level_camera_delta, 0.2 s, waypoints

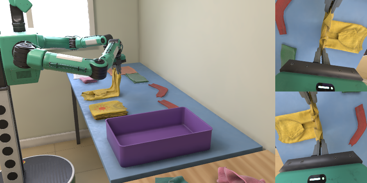R -139 561 1947, 9 98 19, 92 -15 36, 4. L -190 559 2069, 19 98 -9, -91 14 -39, 6. Base. Camera 740, -1 34 94, 100 2 0

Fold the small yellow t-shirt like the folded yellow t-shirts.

R477500491501500497502 L477501490501500497501 B500500500
